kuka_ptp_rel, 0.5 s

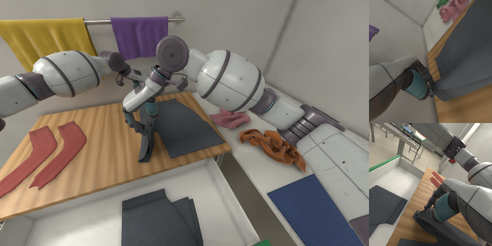R joints 103 23 -62 110 94 -80 -21, 569 136 353, 1 1 -100, -24 97 1, 0, tips 23 53 151, 30 71 155, 6 69 154. L joints 116 43 -85 73 -92 47 140, 972 257 271, 35 20 -91, -49 87 1, 0, tips 23 -52 151, 29 -73 154, 6 -68 152. Torso joints 382. Base. Head 0 42. Camera 236 0 673, 74 0 -67, 0 -100 0

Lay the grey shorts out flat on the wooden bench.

R: PTP_REL {A1 -2.23, A2 5.20, A3 3.05, A4 0.66, A5 3.25, A6 0.09, A7 -4.95}
R: GRIP(0.1)
L: PTP_REL {A1 1.55, A2 -3.31, A3 -1.85, A4 -1.94, A5 -1.00, A6 1.49, A7 1.38}
